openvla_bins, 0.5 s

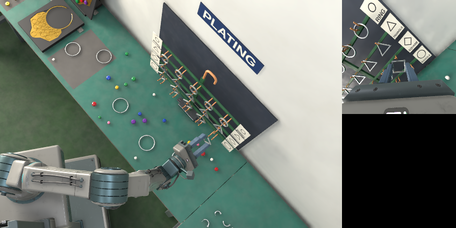R 127 103 1367, 75 -57 32, 36 77 52, 36. Base. Camera 1485, 9 -30 -95

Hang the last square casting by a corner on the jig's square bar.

135 124 128 139 132 123 57 128 128 128
